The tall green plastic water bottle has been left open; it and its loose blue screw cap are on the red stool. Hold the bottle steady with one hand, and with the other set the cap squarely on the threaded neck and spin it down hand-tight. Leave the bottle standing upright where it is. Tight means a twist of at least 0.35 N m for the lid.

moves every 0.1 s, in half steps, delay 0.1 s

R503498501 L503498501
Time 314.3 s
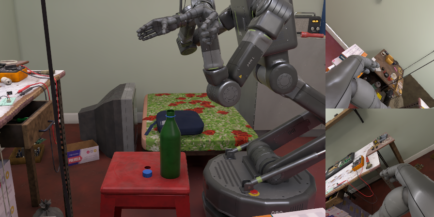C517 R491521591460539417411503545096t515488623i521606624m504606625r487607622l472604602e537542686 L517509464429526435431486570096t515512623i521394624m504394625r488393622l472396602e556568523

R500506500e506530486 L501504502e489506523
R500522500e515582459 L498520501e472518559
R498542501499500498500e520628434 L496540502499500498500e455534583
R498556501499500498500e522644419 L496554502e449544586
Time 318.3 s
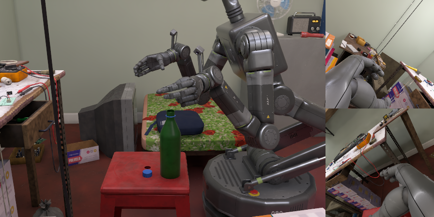C517 R488558581481530407403506522096t515488623i521606624m504606625r487607622l472604602e553604658 L502556471406518471474517595046t515484624i524423625m506422625r490460566l479461559e592609519

R496524484494488501500e505498529 L488526508479534495500
R496522484496488500500e507500519 L487524506479534495500r500499500
R495522485496488500500 L486524507479534493500
R495522487494488501500 L486524507479534493500
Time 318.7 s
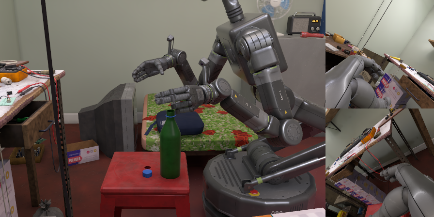C517 R487562578489527404401507513096t515488623i521606624m504606625r487607622l472604602e554604664 L499561473402520492498531595046t515484624i524423625m506422625r490460566l479461559e609603512

R495522487494488501500 L487524509479534495500
R495522487495488503500 L487524509479534495500
R495522485496488502500 L487522509478534496500
R496524484496488500500 L487522509478536496500
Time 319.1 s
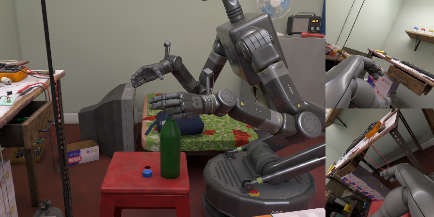C517 R486567575497523403400506504096t515488623i521606624m504606625r487607622l472604602e555604666 L496567475404524512522544587046t515484624i524423625m506422625r490460566l479461559e620595502

R496522484494488501500 L487524509479536495500
R495522487494488501500 L486524512479534493500
R495522485494488501500 L484522513479534493500
R495522485494488501500 L485522514479534493500
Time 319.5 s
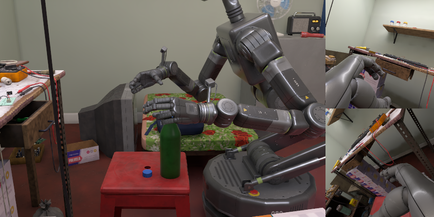C517 R486572571506519402400506496096t515488623i521606624m504606625r487607622l472604602e554603669 L493573478410531531543555572046t515484624i524423625m506422625r490460566l479461559e623584490

R496522484494488501500 L487522513479534495500
R497522486496488500500 L487522513479534495500
R497520486496488500500 L487520513479534495500
R495520485496488500500 L487520513478534496500
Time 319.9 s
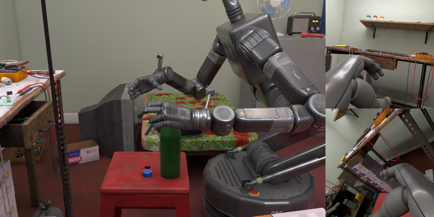C517 R485577568514516402401505487096t515488623i521606624m504606625r487607622l472604602e551601671 L490578481421540546561561550046t515484624i524423625m506422625r490460566l479461559e620574479

R496522484494488501500 L488520515478536496500
R495522485494488501500 L488518515478534496500e456464462
R497522486494488501500e469478513 L489518514478534496500e454468467
R496522484496488500500 L489518514478534496500
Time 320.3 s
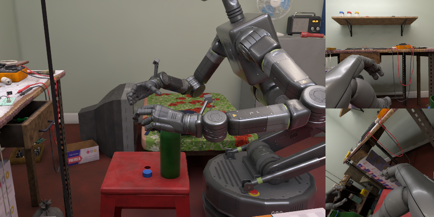C517 R484582564522512403403504478096t515488623i521606624m504606625r487607622l472604602e547598673 L488583484435550557572565524046t515484624i524423625m506422625r490460566l479461559e613566470

R496522484496488500500 L488516517478534496500
R495522485494488501500 L489516519478534496500
R495522485494488501500e485496483 L489518519479534497500
R496522484496488500500e492502475 L489518519480534496500
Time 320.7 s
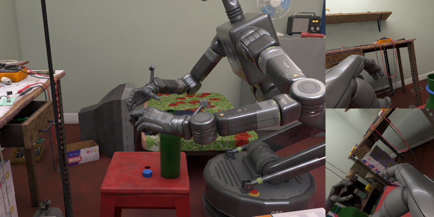C517 R483587561530508405405503470096t515488623i521606624m504606625r487607622l472604602e542595674 L486588487451561562576565496046t515484624i524423625m506422625r490460566l479461559e603559464

R496520484496488500500e496510466 L489516519478536496500
R498520483494488501500e502514459 L489516519478534496500
R498522483494488501500e501512457 L489516519478534496500
R498520483495488503500e497506459 L489516519479534497500
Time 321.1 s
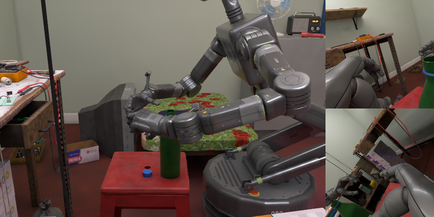C517 R482591557539505408408502461096t515488623i521606624m504606625r487607622l472604602e541596668 L484593491468572562574560468046t515484624i524423625m506422625r490460566l479461559e590553460

R496520484495488503500e495504460 L489516519479534497500
R497520481496488500500 L490518521478534496500
R497520481496488500500 L490518521478534496500
R500520482496488500500 L490518521479534497500
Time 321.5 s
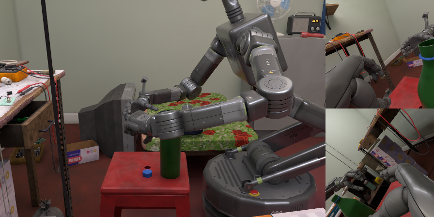C517 R482596553546502411411500454096t515488623i521606624m504606625r487607622l472604602e540597660 L482597494485582556564551443046t515484624i524423625m506422625r490460566l479461559e579556461

R500520482496492500500 L492520520479534497500
R502518481 L494520519478534496500
R503516483 L496520518478534496500
R505516484 L496522518479534497500
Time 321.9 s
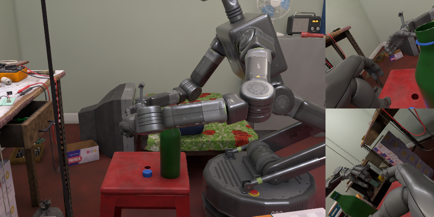C517 R482600549551500414414499449096t515488623i521606624m504606625r487607622l472604602e539598652 L481602497499589545549539422046t515484624i524423625m506422625r490460566l479461559e567560465

R504512487 L496524515479534497500
R506508486 L497524513479534497500
R504506491 L500514509483526497500
R504502496 L501504506
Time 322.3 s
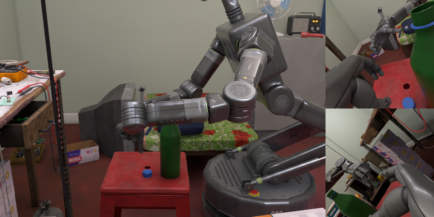C517 R483603546550500414414499450096t515488623i521606624m504606625r487607622l472604602e540598649 L480608500510595530529526408046t515484624i524423625m506422625r490460566l479461559e556562470

hold
hold
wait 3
R501494502
R502494504 L504496503
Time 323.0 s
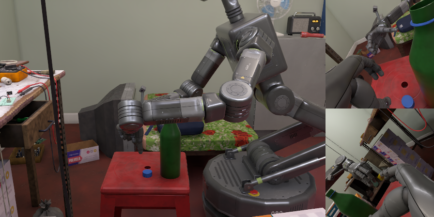C517 R483603546550500414414499450096t515488623i521606624m504606625r487607622l472604602e540598648 L480608500511595528527524407046t515484624i524423625m506422625r490460566l479461559e554562471

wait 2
L501496502
hold
L504502503496504502500
L512524505489514505500
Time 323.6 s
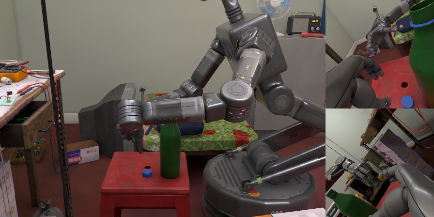C517 R483603546550500414414499450096t515488623i521606624m504606625r487607622l472604602e540598649 L481608500511595528527524407046t515484624i524423625m506422625r490460566l479461559e554562471

L520546508481524512500
L524558508476528514500
L526558507476528514500
L523556506476528514500
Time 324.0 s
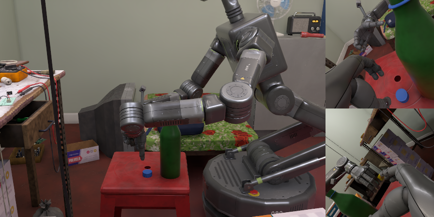C517 R483603546550500414414499450096t515488623i521606624m504606625r487607622l472604602e540598649 L483616501508598516513515402046t515484624i524423625m506422625r490460566l479461559e555563471

L521556507479526513500
L516552505485520510500
L511548504492510506500
L505540502
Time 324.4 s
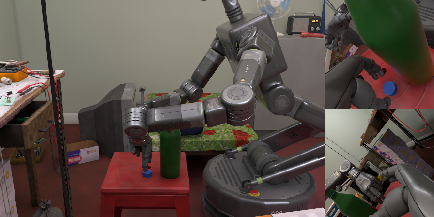C517 R483603546550500414414499450096t515488623i521606624m504606625r487607622l472604602e540598648 L487628501501600501495501400046t515484624i524423625m506422625r490460566l479461559e556565471

L504528503
L503512501
L503502501
hold
